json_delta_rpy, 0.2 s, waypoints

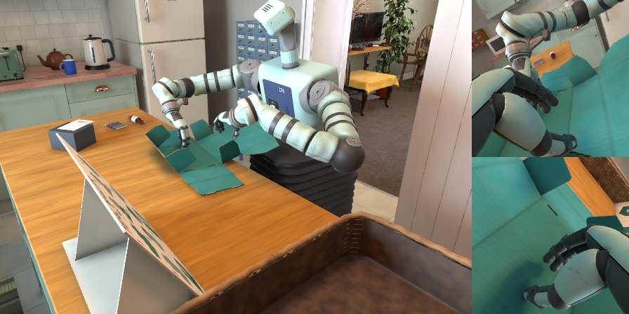R 508 -49 37, 0 1 -100, -3 100 1, 36, tips 17 15 105, 17 65 105, 3 63 105. L 401 103 105, -21 -42 -88, -44 85 -30, 40, tips 13 -12 104, 18 -64 106, 3 -65 105. Base. Camera 912 1094 522, -44 -80 -41, -88 48 -1

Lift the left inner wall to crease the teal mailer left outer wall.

{"right": {"position": {"x": -3.3, "y": -3.2, "z": 47.3}, "rotation": {"roll": -0.1, "pitch": -0.1, "yaw": 0.0}, "grip": 0.64, "thumb": {"thumb_x": -3.5, "thumb_y": -8.6, "thumb_z": -1.0}, "index": {"index_x": -0.1, "index_y": 6.5, "index_z": -0.6}, "middle": {"middle_x": 0.0, "middle_y": 7.9, "middle_z": -0.1}}, "left": {"position": {"x": 26.8, "y": -7.2, "z": 2.1}, "rotation": {"roll": 3.8, "pitch": 2.7, "yaw": 7.9}, "grip": 0.42, "thumb": {"thumb_x": 0.0, "thumb_y": -3.8, "thumb_z": 0.0}, "index": {"index_x": 0.0, "index_y": 3.6, "index_z": -0.5}, "middle": {"middle_x": 0.0, "middle_y": 3.5, "middle_z": 0.0}}}
